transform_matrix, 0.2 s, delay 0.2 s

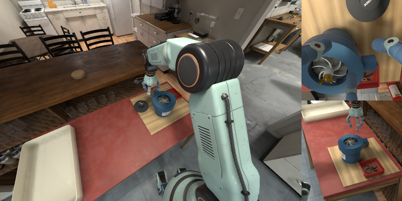R 540 139 217, 0 1 -100, 96 -27 0, 64, tips 0 -40 146, 35 20 146, -35 20 146. Base. Camera 48 200 731, 62 -8 -78, -13 -99 0
matrix: 0.275 0.962 -0.003 0.540 0.962 -0.275 0.005 0.139 0.004 -0.004 -1.000 0.217; gripper: 0.064; thumb: 0.000 -0.040 0.146; index: 0.035 0.020 0.146; middle: -0.035 0.020 0.146
base: 0.000 0.000 0.000

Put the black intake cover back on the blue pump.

matrix: -0.508 0.861 0.002 0.560 0.861 0.508 0.005 0.194 0.003 0.004 -1.000 0.201; thumb: 0.000 -0.039 0.146; middle: -0.035 0.021 0.146
